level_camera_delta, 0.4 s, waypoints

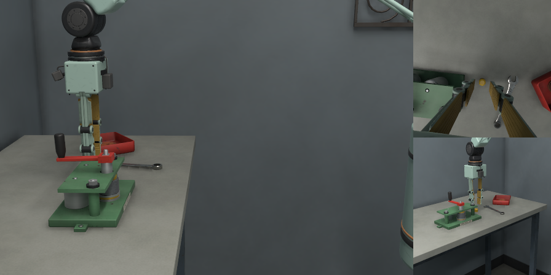R -299 371 1297, 0 100 0, 4 0 100, 47. Base. Camera 440, 0 25 97, 100 0 0

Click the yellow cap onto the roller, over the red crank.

R499541500500500500500 B500500500
